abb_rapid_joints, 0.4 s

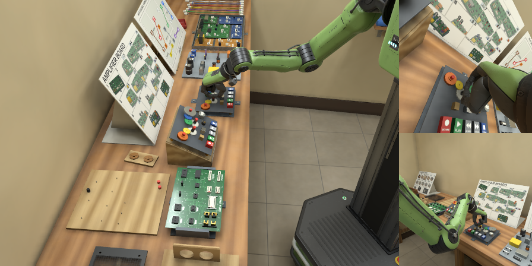R joints 12 31 95 -84 39, 503 -433 39, -11 -13 -99, 73 -68 1, 0, tips 17 40 105, 20 51 106, 7 43 71, -10 41 63. Torso joints 714. Base. Camera 990 702 894, -27 -72 -64, -93 37 -2
MoveAbsJ [11.8,31.3,94.8,-84.1,39.2], vmax, fine, tool0;
g_MoveTo 0.0;
Set_thumb [17.4,40.3,104.8];
Set_index [19.7,50.7,105.8];
Set_middle [6.7,43.4,71.3];
Set_ring [-9.8,40.6,63.2];
Set_torso [713.7];
Set_base [0.0,0.0,0.0];

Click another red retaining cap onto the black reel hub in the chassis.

MoveAbsJ [11.3,31.3,93.9,-83.5,39.2], vmax, fine, tool0;
Set_thumb [18.4,46.4,102.6];
Set_index [20.6,44.4,103.7];
Set_middle [6.8,43.5,66.5];
Set_ring [-9.8,40.6,59.7];
